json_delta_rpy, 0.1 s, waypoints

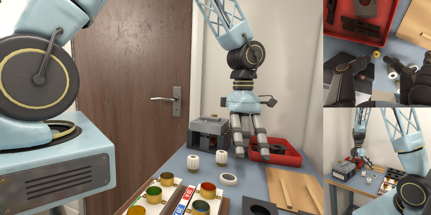R 599 -66 51, -2 -3 -100, -66 -75 3, 33, tips 0 -29 176, 30 124 157, 0 27 178, -30 125 157. Camera 88 -397 264, 53 83 -17, 84 -54 0

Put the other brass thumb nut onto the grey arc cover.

{"arm": {"position": {"x": 0.0, "y": 0.1, "z": -4.3}, "rotation": {"roll": -0.1, "pitch": -0.1, "yaw": -0.2}, "thumb": {"thumb_x": 0.0, "thumb_y": -0.1, "thumb_z": -0.1}, "index": {"index_x": 0.0, "index_y": 0.3, "index_z": -0.3}, "middle": {"middle_x": 0.0, "middle_y": 0.1, "middle_z": -0.1}, "ring": {"ring_x": 0.0, "ring_y": 0.0, "ring_z": 0.5}}}
